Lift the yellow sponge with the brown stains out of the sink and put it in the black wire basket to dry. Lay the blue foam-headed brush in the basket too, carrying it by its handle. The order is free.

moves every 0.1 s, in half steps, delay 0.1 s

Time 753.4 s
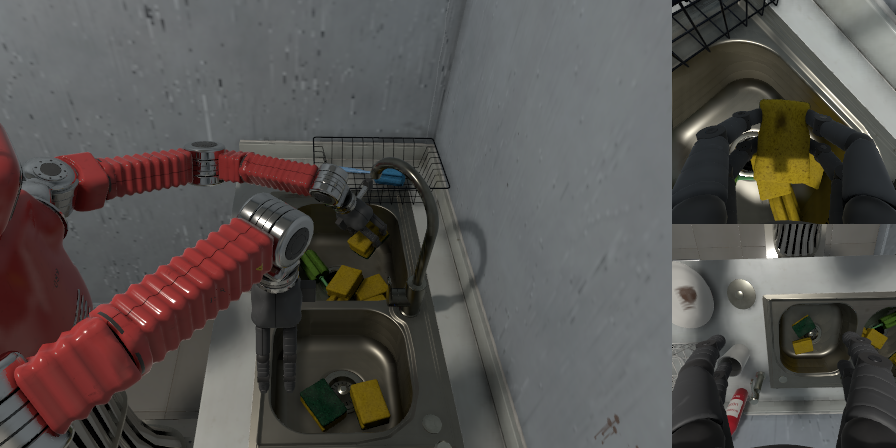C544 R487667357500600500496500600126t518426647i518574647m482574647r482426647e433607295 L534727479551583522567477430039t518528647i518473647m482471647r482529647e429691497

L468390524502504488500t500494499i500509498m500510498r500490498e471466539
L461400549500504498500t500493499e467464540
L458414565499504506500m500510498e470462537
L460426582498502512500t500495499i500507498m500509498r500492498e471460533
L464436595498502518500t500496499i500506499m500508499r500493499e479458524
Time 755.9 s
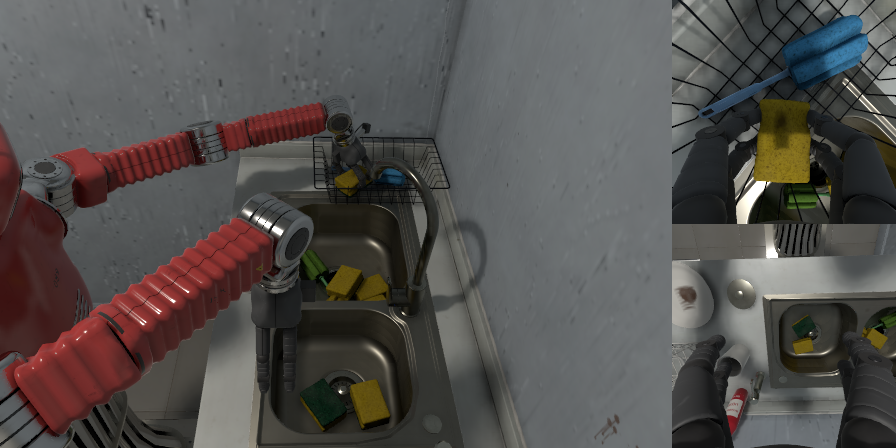C544 R487667357500600500496500600126t518426647i518574647m482574647r482426647e433607295 L526725531529594517568492427044t518531647i518471648m482469648r482531648e430678499

Lt500511499i500487499m500489499r500511499
Lt500508499i500491499m500492499r500508499
Lt500502500i500496500m500497500r500503500
Li500499500r500501500
hold
Li500501500
hold
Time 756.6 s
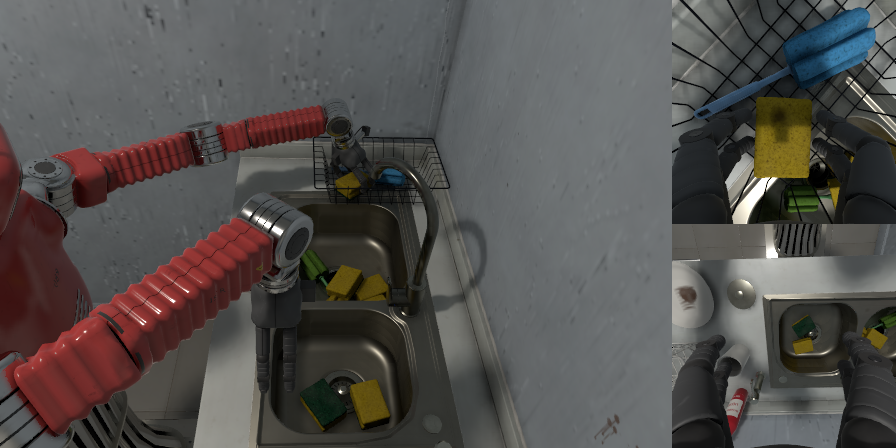C544 R487667357500600500496500600126t518426647i518574647m482574647r482426647e433607295 L526726531529594516568492427071t518543647i518457647m482457647r482543647e430679500

hold
L496480499
L492460498
L489436496
L483424492t500502500i500498500m500498500r500502500
L478410489t500505500i500495500m500495500r500505500
L473404484t500508500i500491500m500491500r500508500
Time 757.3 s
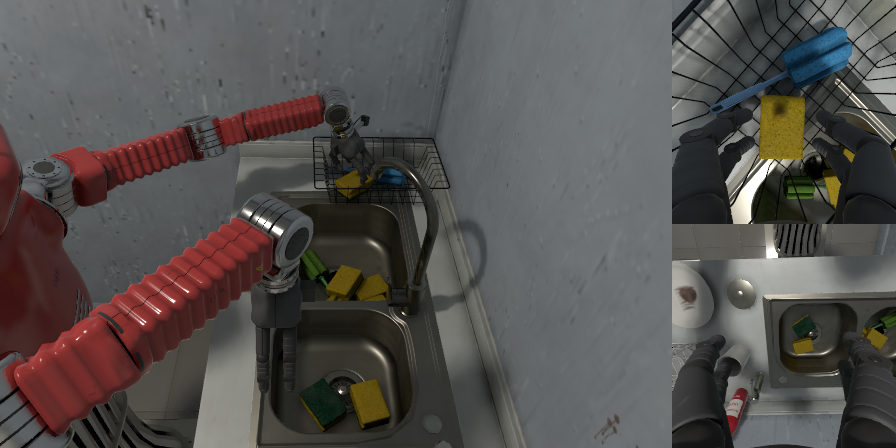C544 R487667357500600500496500600126t518426647i518574647m482574647r482426647e433607295 L524716530529594517568492427071t518544647i518457647m482456647r482544647e428675502

L465402480t500510500i500489500m500489500r500510500
L458408477t500511500i500489500m500489500r500511500e474470525
L448416473t500511500i500489500m500489500r500512500
L441424467t500512500i500489500m500489500r500512500
L443444468t500511500i500489500m500489500r500511500
